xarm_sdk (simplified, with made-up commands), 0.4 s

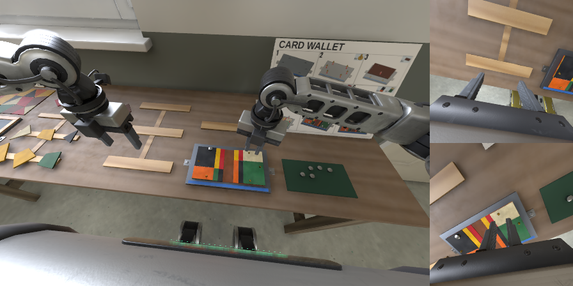R 369 -86 65, 0 1 -100, -30 -95 -1, 21. L 315 275 123, 0 1 -100, -3 -100 -1, 72. Base. Head 5 54. Camera 113 7 434, 59 6 -81, 10 -100 0
right.set_servo_cartesian([369.3, -85.9, 65.0, -179.6, 0.0, -17.7])
right.set_gripper_position(162)
left.set_servo_cartesian([315.4, 275.3, 122.9, -179.3, 0.0, -1.5])
left.set_gripper_position(557)
base.move(0.0, 0.0, 0.0)
head.move(5.5, 54.0)

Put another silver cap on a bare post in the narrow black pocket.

right.set_servo_cartesian([359.3, -182.8, 65.1, -179.7, -0.1, -33.4])
left.set_servo_cartesian([315.6, 275.3, 122.7, -179.2, 0.0, -1.5])
head.move(5.3, 53.9)
